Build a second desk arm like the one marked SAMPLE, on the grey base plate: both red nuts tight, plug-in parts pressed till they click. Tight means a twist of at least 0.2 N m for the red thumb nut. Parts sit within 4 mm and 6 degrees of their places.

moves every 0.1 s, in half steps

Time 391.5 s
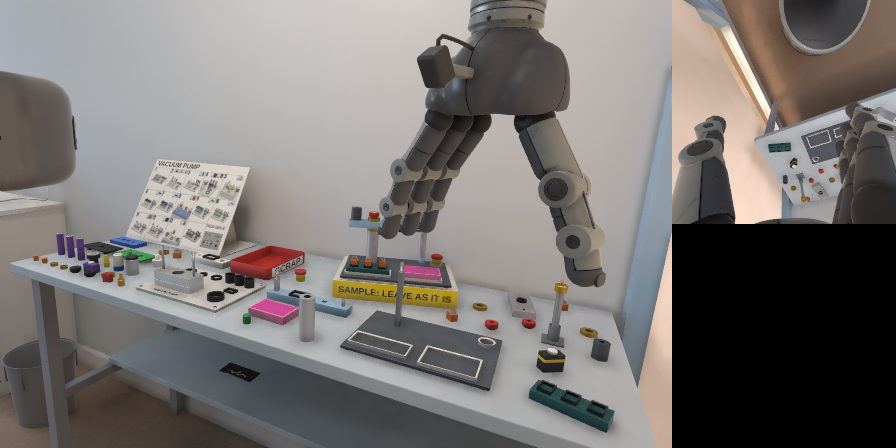C513 R532528344500600500439500579152t500408676i530590678m500590678r470590678e463388338

hold
R488490510500494500500
R470474528500484500500
R444470551500474500500
R421480573500470500500
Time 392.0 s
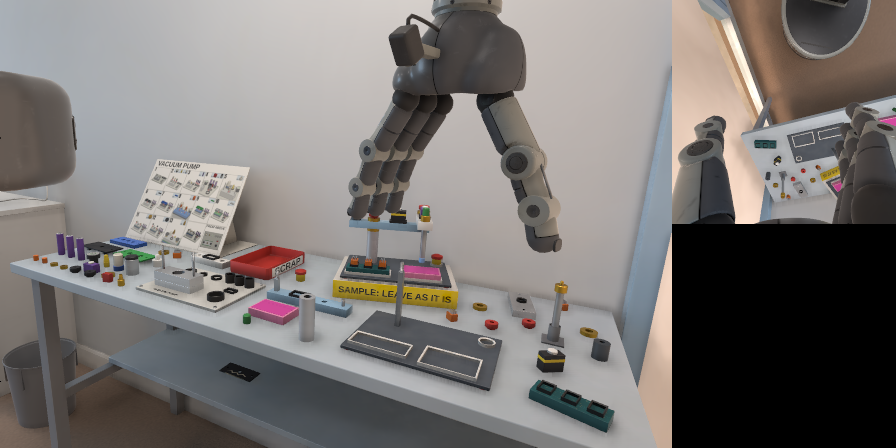C513 R523523353500600500428500569152t500408676i530590678m500590678r470590678e456384339

R411490585500468500500
R408494587500470502500
R408498587500470502500
R408500587500472502500
R408500587500472502500
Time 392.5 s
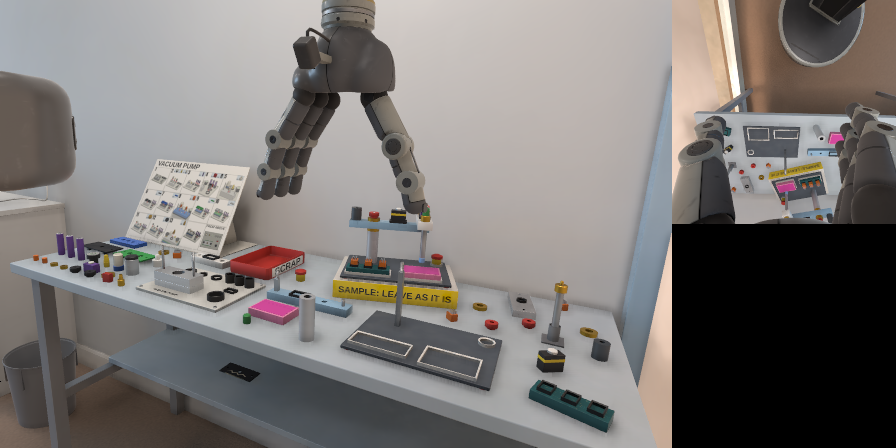C513 R497522377500600500411500546152t500408676i530590678m500590678r470590678e442379343

R408502587500470502500
R405506586500468502500
R407510585502468502500
R423520572502470502500
R448528550500476502500
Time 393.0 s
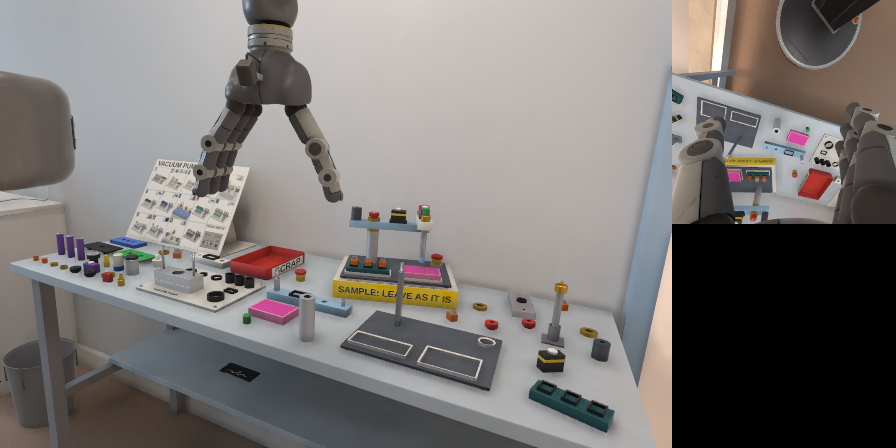C513 R473526399500600499402501518152t500408676i530590678m500590678r470590678e436379348

R472524527502484502500
R492512510
hold
hold
R502500500500500500500
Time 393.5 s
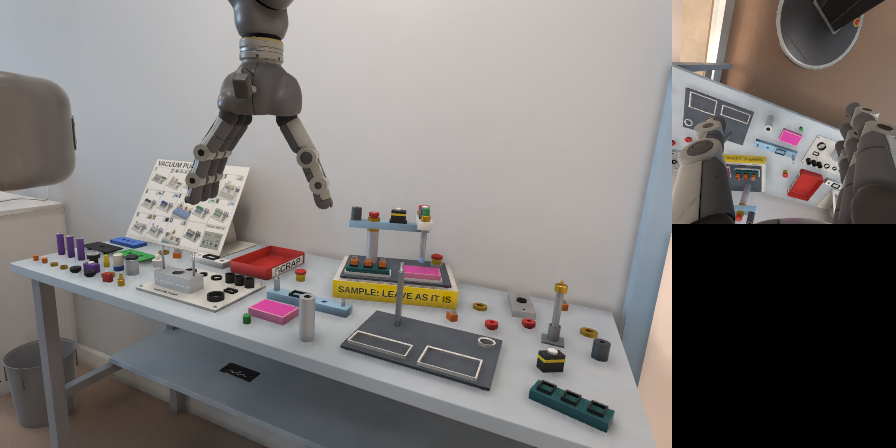C513 R471528401500600500401500513152t500408676i530590678m500590678r470590678e438380351

B503500500
R500498500 B512500500
B524500500
B535500500
B544500500
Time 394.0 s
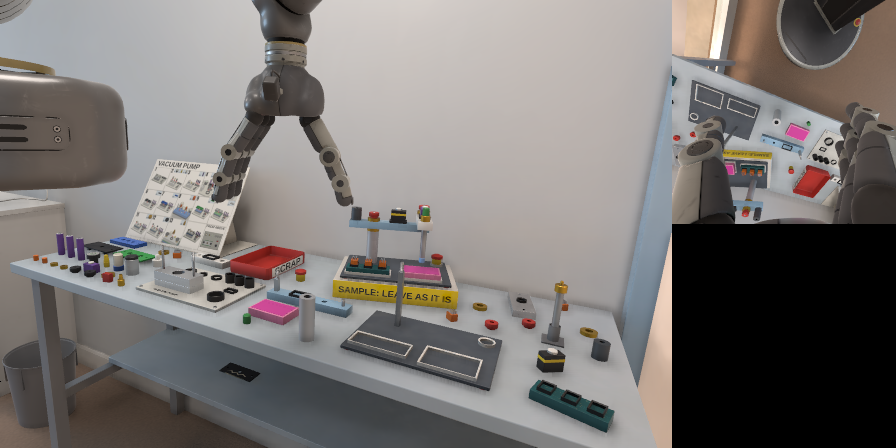C513 R481528409500600500401500513152t500408676i530590678m500590678r470590678e446380357

B552500500
B558500500
R502502502 B562500499
B563500499
B562500500
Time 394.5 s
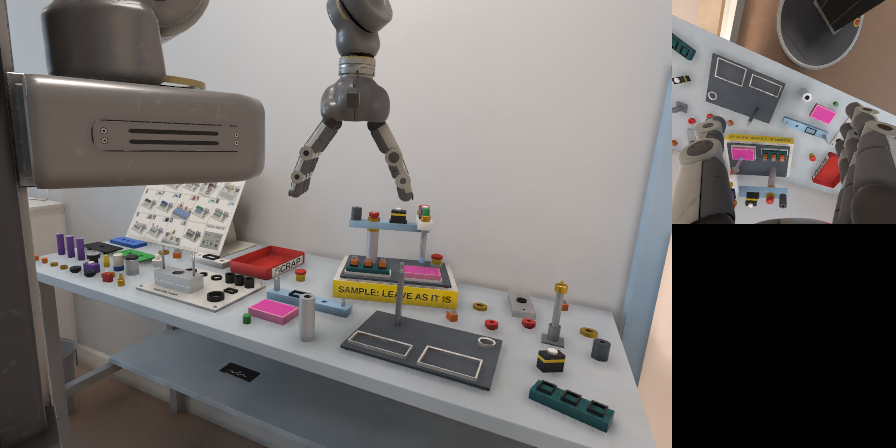C513 R508528429500600500401500513152t500408676i530590678m500590678r470590678e472380377

B559500500
B554500500
B546500500
B537500500
B527500500
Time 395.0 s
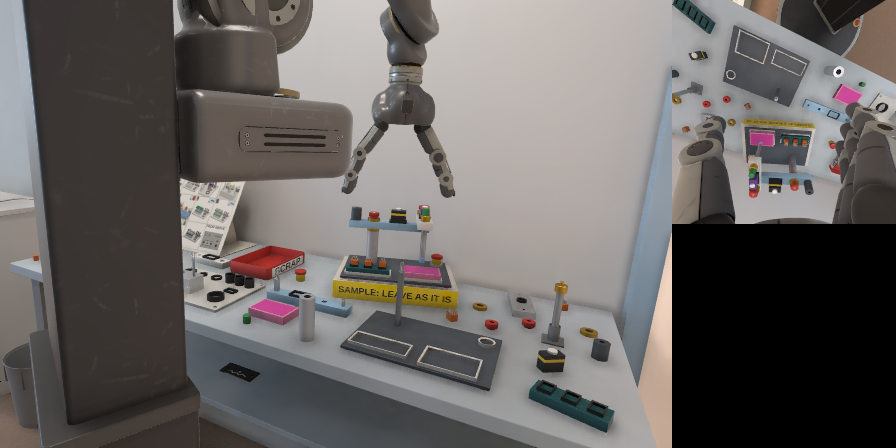C513 R527528444500600500401500513152t500408676i530590678m500590678r470590678e494380394

B516500500
B505500498
B500500491
B499500481
B500500469
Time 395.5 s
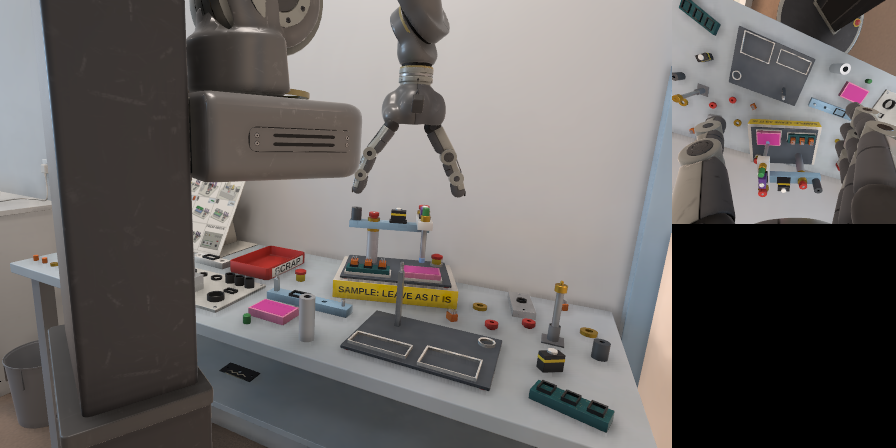C513 R533528444500600500401500517152t500408676i530590678m500590678r470590678e498380395

B500500458
B500500449
B500500442
R502500498 B500500435
B500500429
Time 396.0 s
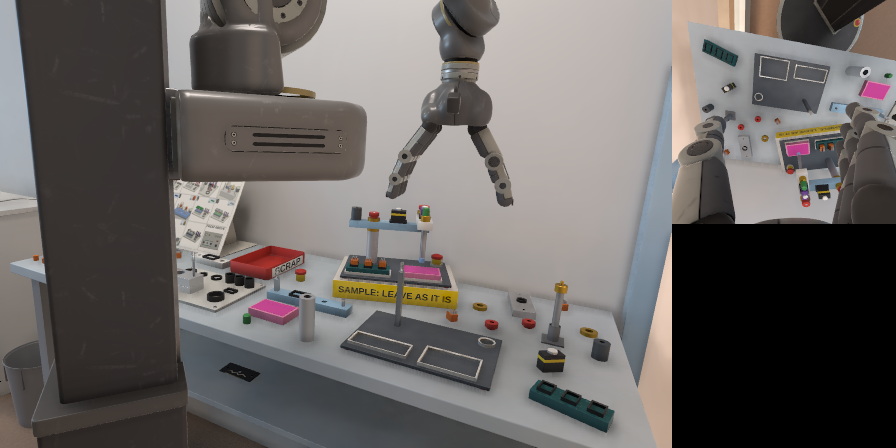C513 R547528428500600500407500536152t500408676i530590678m500590678r470590678e503380387

B500500426
B500500425
B500500425
B500500426
B500500430
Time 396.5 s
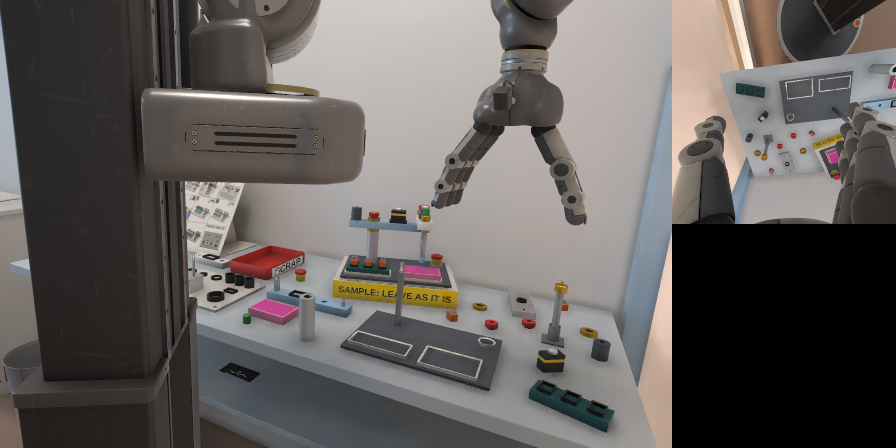C513 R562528398500600500423500563152t500408676i530590678m500590678r470590678e507380374

B500500436
B500500442
B500500450
B500500459
B500500470
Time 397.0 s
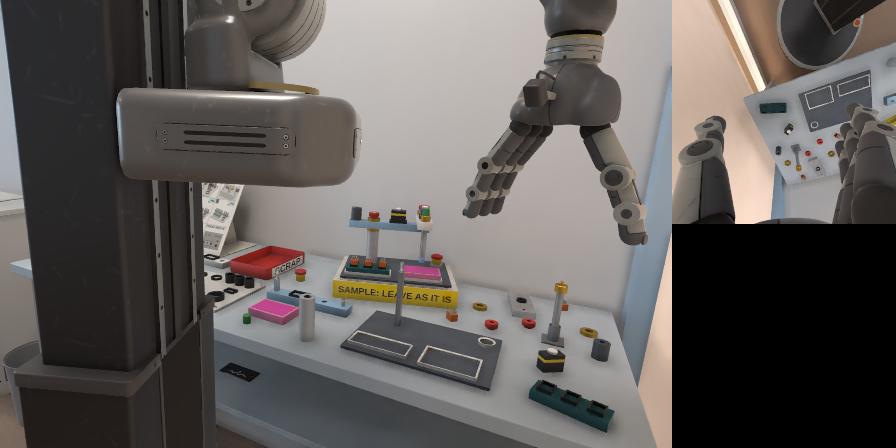C513 R566528378500600500437500577152t500408676i530590678m500590678r470590678e508380365

B500500481
R500500502 B499500492
R499500504 B492500499
R498498502 B478500501
B463500501
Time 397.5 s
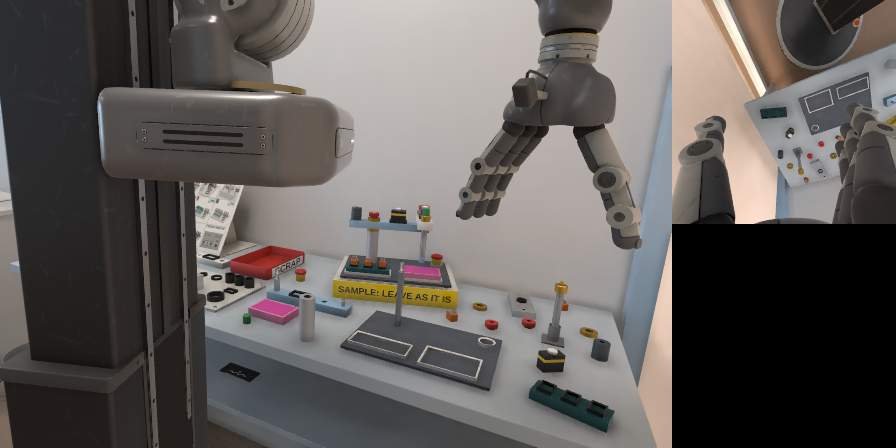C513 R563528377500600500438500579152t500408676i530590678m500590678r470590678e503380364

B453500500
B451500500
B455500500
B464500500
B479500500
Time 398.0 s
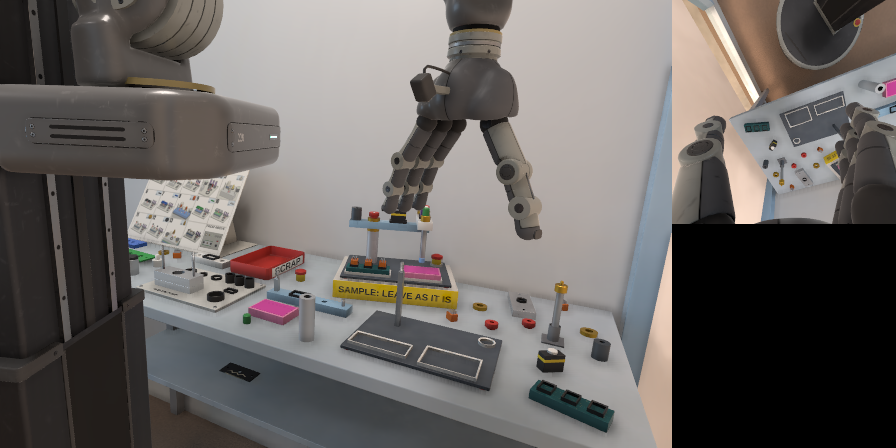C513 R536528380501600500438500579152t500408676i530590678m500590678r470590678e479380367

hold
hold
hold
hold
hold
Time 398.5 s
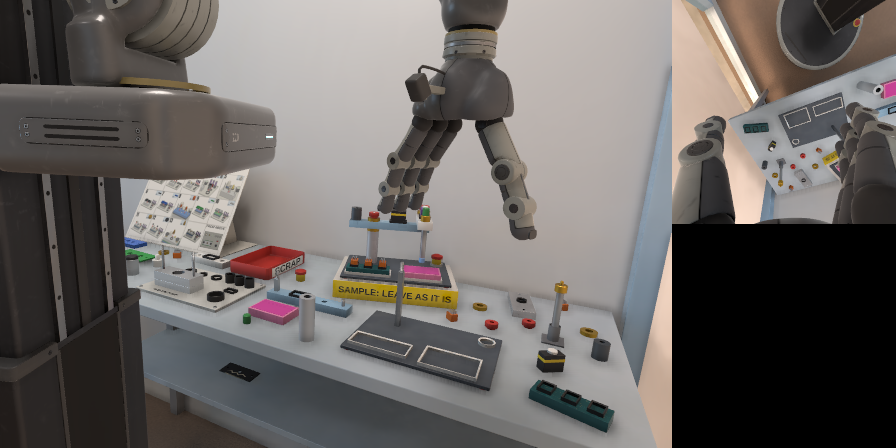C513 R536528380500600500438500579152t500408676i530590678m500590678r470590678e477380367

hold
hold
hold
hold
R513494502500516500500t500507500i500493500m500493500r500493500
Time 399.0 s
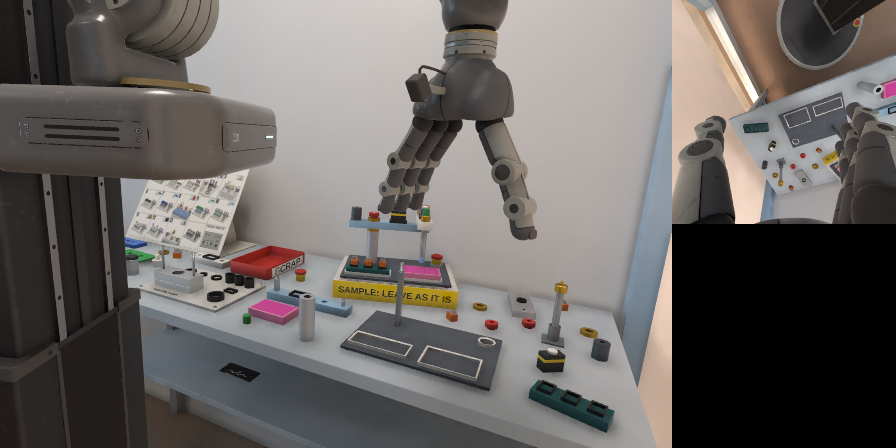C513 R536528380500600500440500580152t500408676i530590678m500590678r470590678e477380367

R531496503502534500500t500512500i500488500m500488500r500488500
R554528505502550500500i500489500m500489500r500489500
R574564507502560500500t500509499i500490499m500490499r500490499
R585586509502560500500t500507499i500489499m500489499r500489499
R581592508502556498500t500507500i500489500m500489500r500489500
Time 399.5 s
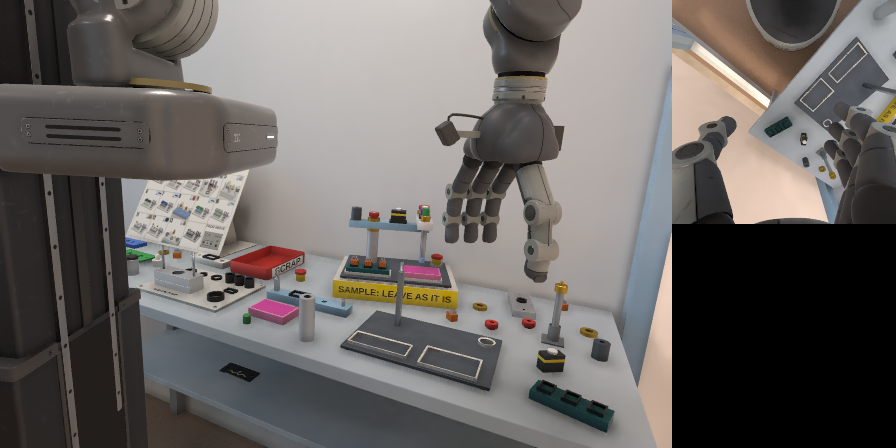C513 R552539382500600502482499598127t500422676i530573678m500573678r470573678e497389368

R576594507502554498500t500507500i500488500m500488500r500488500
R576594507502552498500t500507500i500487500m500487500r500487500
R578596506502552498500t500508500i500488500m500488500r500488500
R576596507503552495500t500508499i500488500m500488500r500488500
R576596507503554495500t500509499i500488500m500488500r500488500
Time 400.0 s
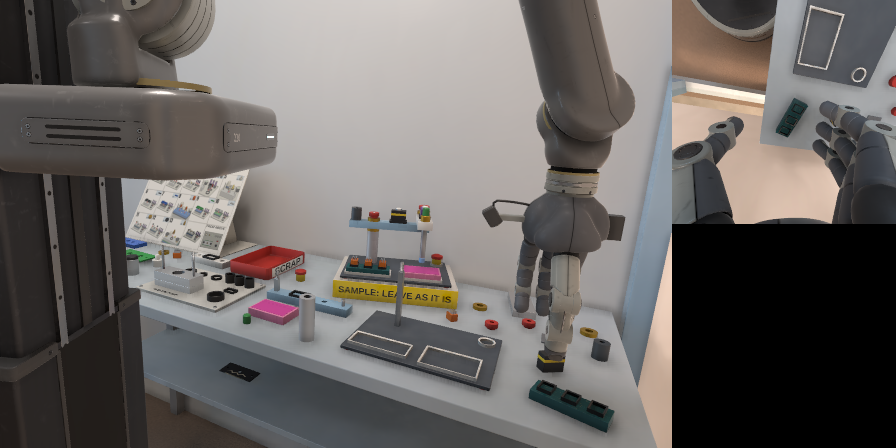C513 R576568384502600503538497592096t500433676i530553678m500553678r470553678e522412374

R572592508504556497500t500510500i500488500m500488500r500488500
R558576506504552497500t500511500i500488500m500488500r500488500
R540556505502542498500t500512500i500490500m500490500r500490500e528556523
R520532500502524498500t500511500i500495500m500495500r500495500e515534518
R508518501t500511500i500497500m500497500r500497500e507516505
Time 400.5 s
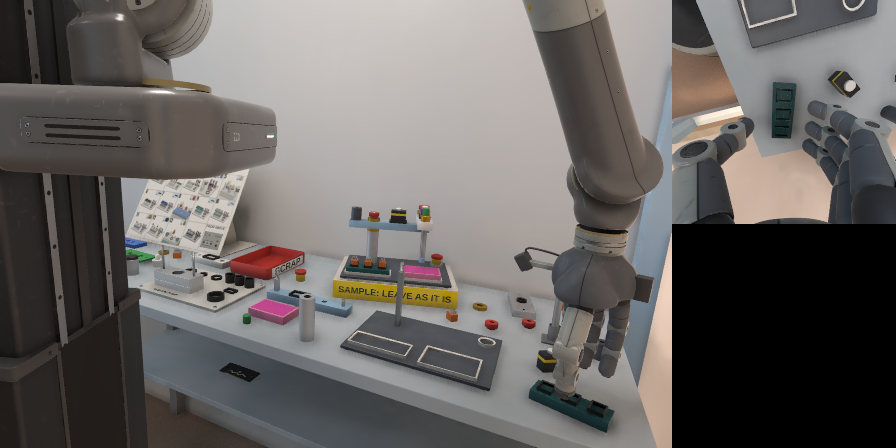C513 R587585385503600504569495572068t500448676i530539678m500539678r470539678e534431381

R502508500t500512500i500498500m500498500r500498500e502504498
R500502500500500498500t500501500e500500498
Rt500507499i500495499m500495499r500495499
R500500500t500505500i500499500m500499500r500499500
Rt500505500
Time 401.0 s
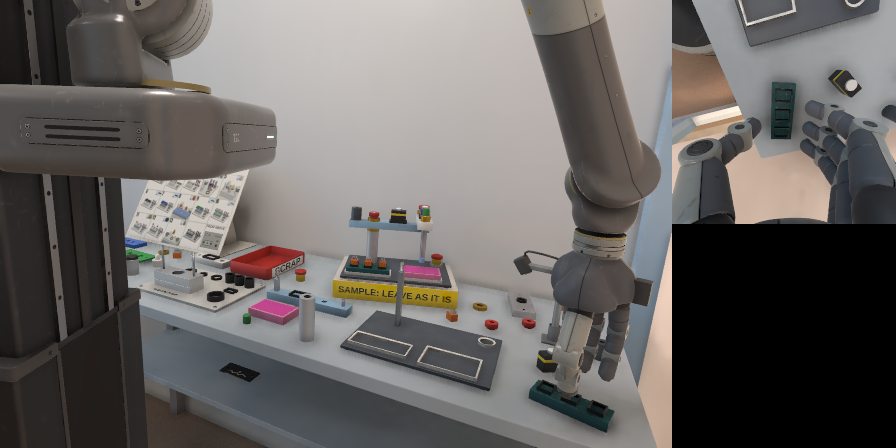C513 R588586385504600504569495572055t500458676i530536678m500536678r470536678e534432380

Ri500500501m500500501r500500501
Rt500502500i500501500m500501500r500501500
Ri500501500m500501500r500501500
R500502500
R500518502
R498536502500502500500
R498544502
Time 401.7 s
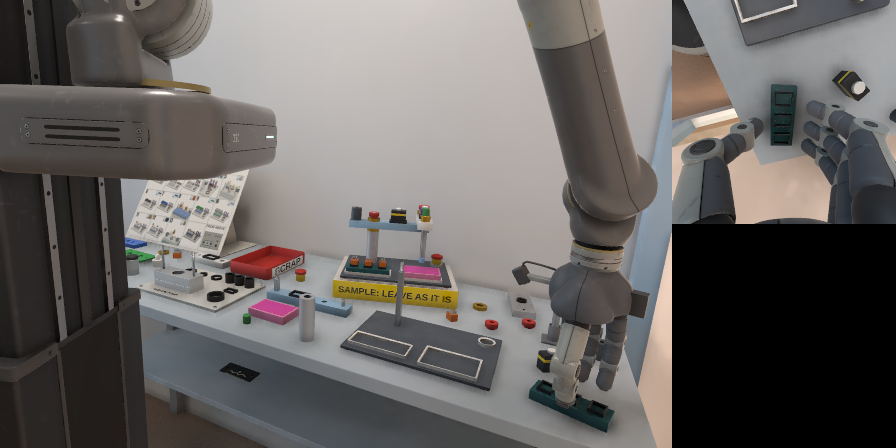C513 R588591386503600504570495571054t500460676i530537678m500537678r470537678e536435381

R500540500t500504500i500496500m500496500r500496500
R500528498t500505500i500495500m500495500r500495500
R500518498t500501500i500499500m500499500r500499500
R500508500t500505499i500498499m500498499r500498499
Rt500510498i500495499m500495499r500495499
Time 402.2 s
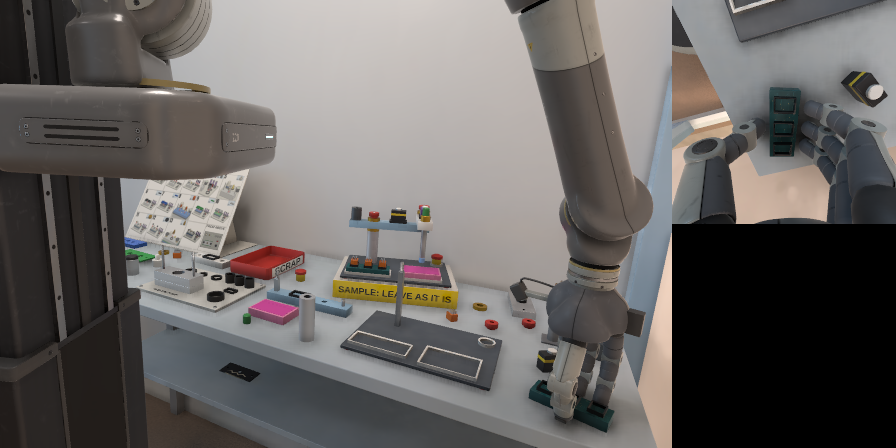C513 R588596385503600503570495571047t500463675i530534678m500534678r470534678e538441381

Rt500516496i500491498m500491498r500491498
Rt500521494i500490498m500490498r500490498
Rt500518495i500490498m500490498r500490498
R500500500i500490498m500490498r500490498
R500492500
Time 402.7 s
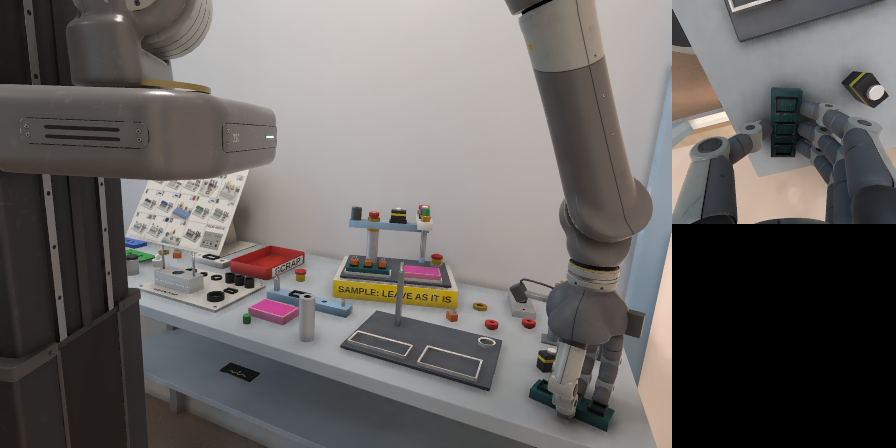C513 R588596386504600504570495571032t500472674i530528677m500528677r470528677e538441381

R500478500t500516495i500490498m500490498r500490498
R500454500t500517495
R500440500
R500458500
hold
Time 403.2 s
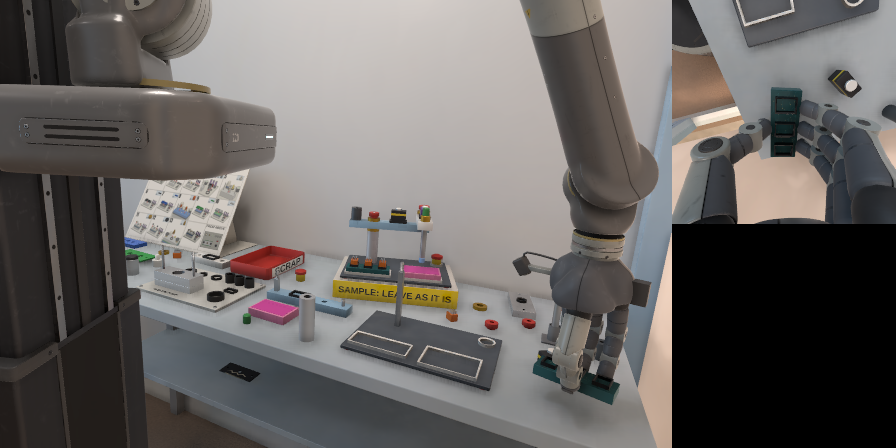C513 R588586386504600504570495571032t500472674i530528677m500528677r470528677e534432380

hold
hold
hold
R479482510500496500500
R456470524500492500500
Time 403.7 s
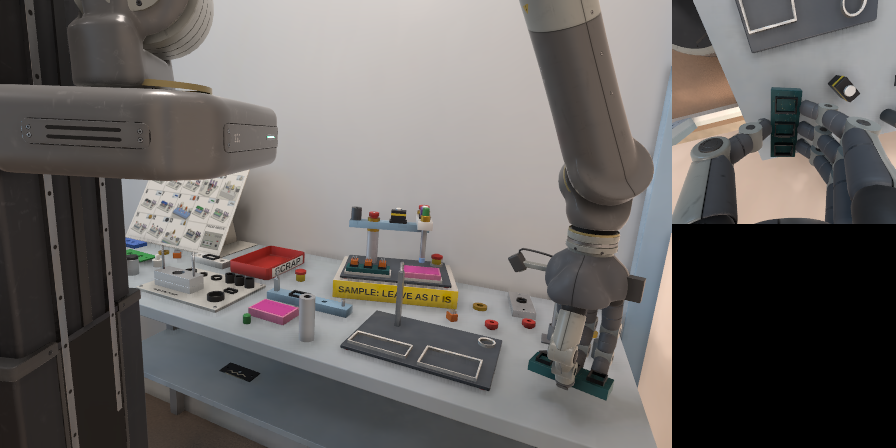C513 R586585386504600504569495572032t500472675i530528677m500528677r470528677e533430381

R428472541500488500500
R406486553500488500500
R399494558500488500500
R399498558500488502500
R399500558500488502500
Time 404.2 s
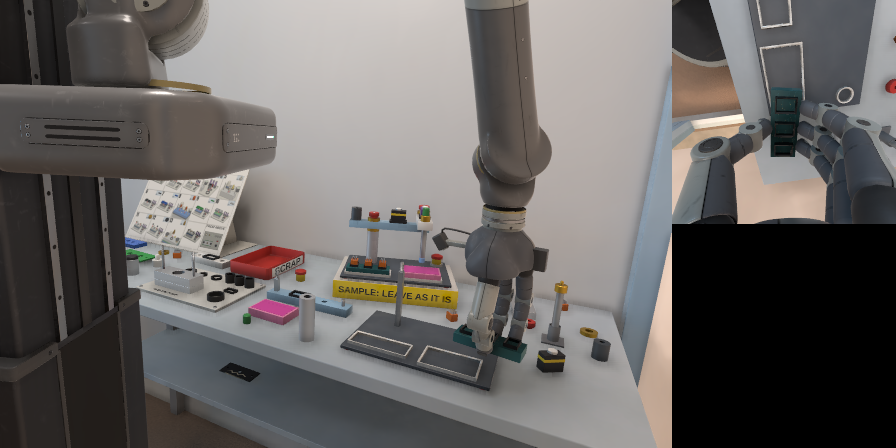C513 R558581402503600505559494580032t500472675i530528677m500528677r470528677e525419389

R397502559500488500500
R397504559500488500500
R396506557500488502500
R398510557500488502500
R404516554500488502500
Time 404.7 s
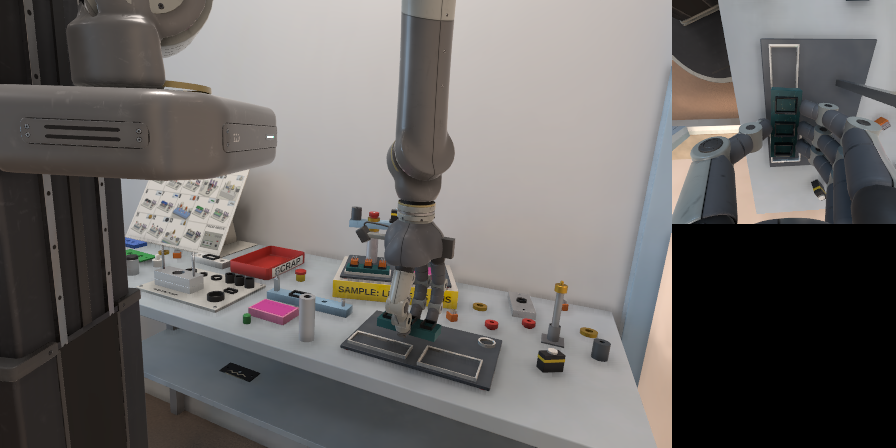C513 R532583417503600505551494586032t500472675i530528677m500528677r470528677e518416404

R428528541500490500500
R457536524500492500500
R481530509
R496518503
R500508500
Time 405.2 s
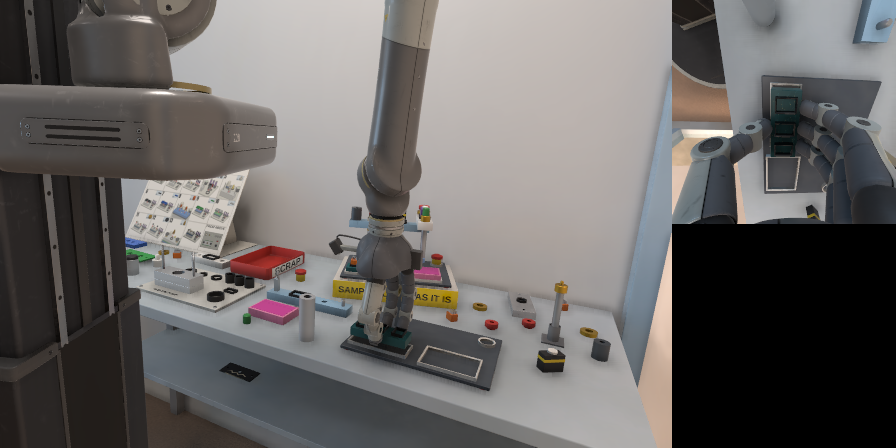C513 R521590423503600505546494589032t500472675i530528677m500528677r470528677e517422413

hold
hold
hold
hold
R500502500
R502508500
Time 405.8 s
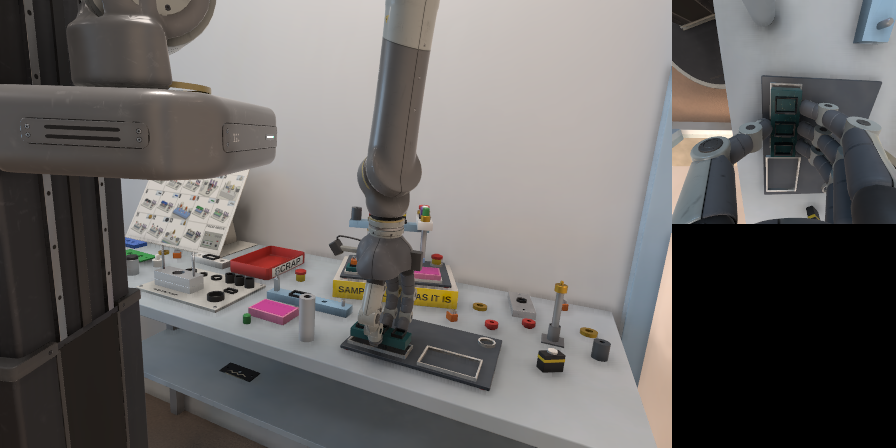C513 R521591423502600505546494589032t500472675i530528677m500528677r470528677e518423413

R502510500
R500510500
R500510500
R500510500
R500510500
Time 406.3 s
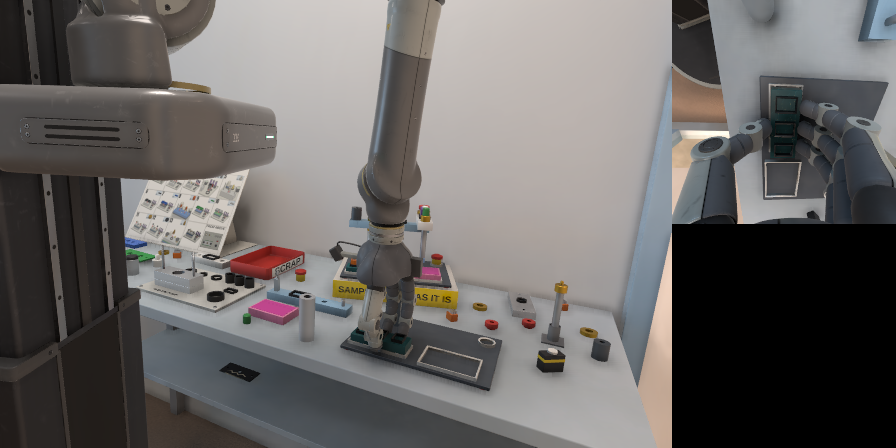C513 R521593423503600505545494589032t500472674i530528678m500528677r470528677e519426414

R500510498
R502508498
hold
hold
Rt500512496i500493498m500493498r500493498
R500504500502500500500t500503499i500498500m500498500r500498500
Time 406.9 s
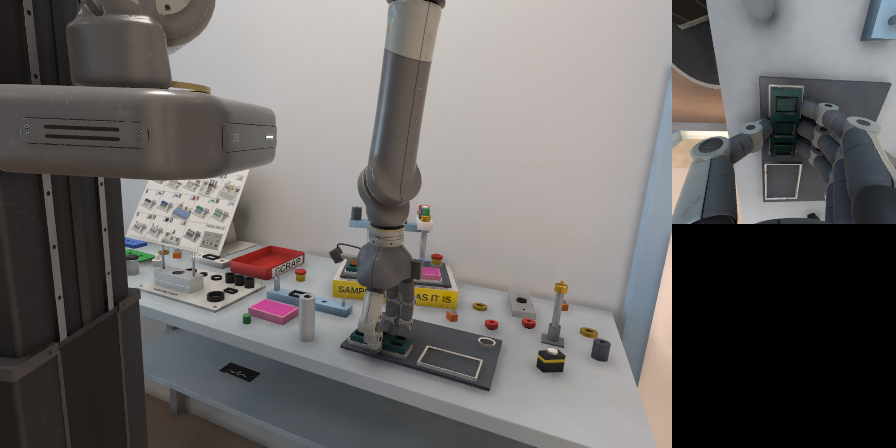C513 R521594423502600505546495589032t500472674i530528678m500528677r470528678e520427414

Rt500499500i500501500m500501500r500501500
R500500498t500498500i500502500m500502500r500502500
R500492498t500497500i500503500m500503500r500503500
R500480500t500495500i500504500m500504500r500504500
R500458500t500493501i500505500m500505500r500504500
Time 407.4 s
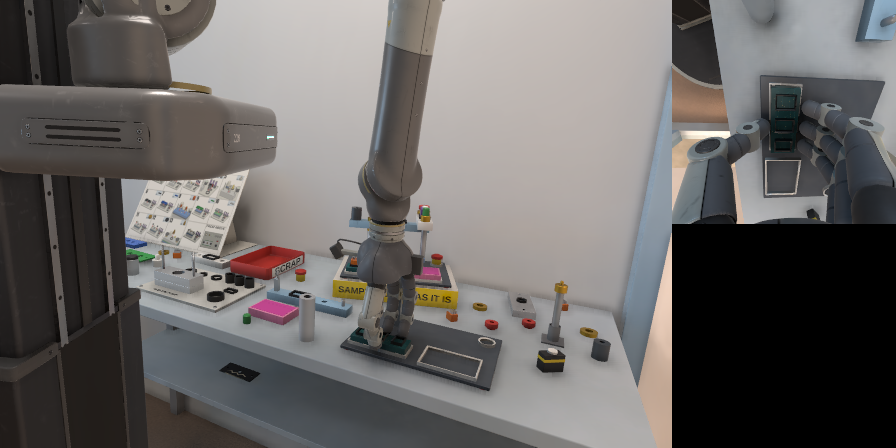C513 R521591423502600506546494589041t500468674i530532678m500532678r470532678e519424412

R500436500r500504500
R500410500
R498392498
R498382498
R500386500e405410468
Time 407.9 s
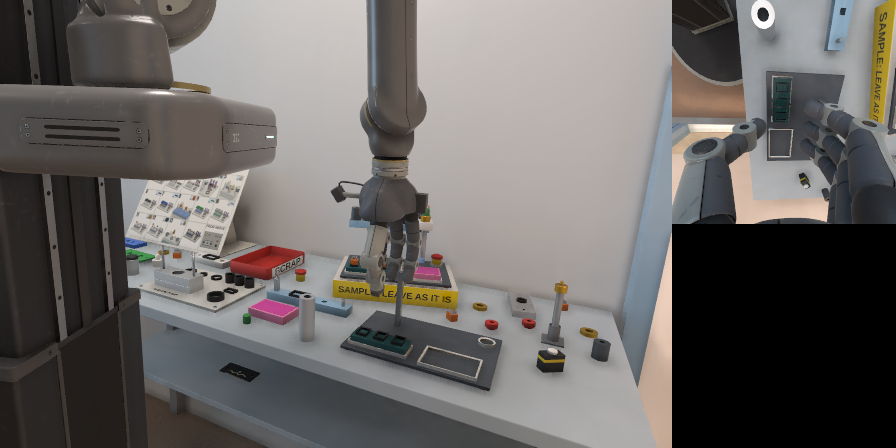C513 R521563423503600506546493589049t500463675i530535678m500535678r470536678e502401405

R500412500e421436477
R500442500
R500472500
hold
hold
